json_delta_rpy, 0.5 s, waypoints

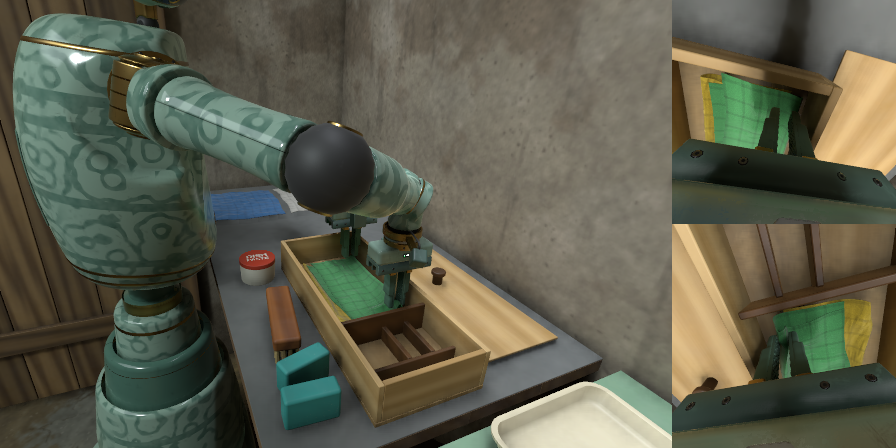R 439 -341 847, 0 0 -100, -100 1 0, 14. L 441 -132 850, 0 0 -100, 100 0 0, 14. Base. Camera 79 -863 1263, 37 84 -39, 92 -39 3

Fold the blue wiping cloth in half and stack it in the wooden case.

{"right": {"position": {"x": -11.8, "y": 1.0, "z": 92.1}, "rotation": {"roll": 0.0, "pitch": -0.1, "yaw": 0.0}}, "left": {"position": {"x": -13.6, "y": 0.8, "z": 91.1}}, "base": {"forward": -0.2, "left": -0.2, "turn_left": 0.0}}
